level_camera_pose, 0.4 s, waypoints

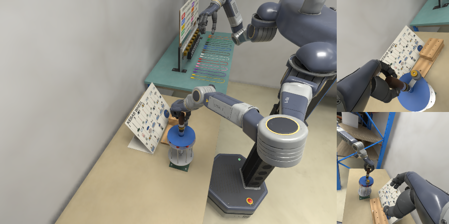R 201 382 993, -3 91 -42, -83 -26 -50, 56, tips 15 11 124, 24 82 125, 7 82 126, -10 40 66, -21 39 60. L 41 625 587, 1 100 -1, 74 -1 -68, 24, tips 16 -27 124, 24 -66 125, 6 -66 125, -10 -41 58, -22 -41 53. Base. Camera 1753, -3 71 71, 100 4 0
R550595498497591458417474450056t500500500i500500500m500500500r500500500l500500500 L510656397501600499574499432024t500500500i500500500m500500500r500500500l500500500 B500500500

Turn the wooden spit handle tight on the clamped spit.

Rr500500499 L510656397500600499532499405009t499481495i498510498m500510496r500498498l500500499
